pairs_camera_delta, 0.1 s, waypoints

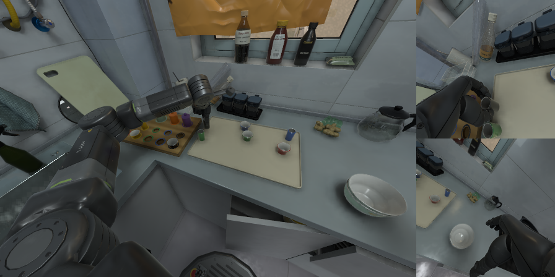R 429 61 200, 8 71 70, 52 -63 58, 96, tips 15 -12 123, 21 106 124, 4 106 125, -13 107 122, -28 104 102. L -9 -87 646, 8 71 70, 15 69 -71, 24, tips 15 -26 125, 24 -65 126, 6 -65 125, -10 -42 56, -22 -41 51. Base. Head 32 37. Camera 1273, -8 -71 -70

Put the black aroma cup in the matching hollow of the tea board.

R: position x=+0 y=+0 z=+0 rotation rx=+0.1 ry=+0.0 rz=+0.0 | L: position x=-22 y=-14 z=-21 grip=-14 thumb thumb_x=+1 thumb_y=-12 thumb_z=-3 index index_x=-1 index_y=+8 index_z=-2 middle middle_x=+0 middle_y=+5 middle_z=-1 ring ring_x=+0 ring_y=-2 ring_z=-1 little little_x=+1 little_y=+1 little_z=+1 | base forward=+0 left=+0 turn_left=+0.0 | head pan=-0.5 tilt=+0.0
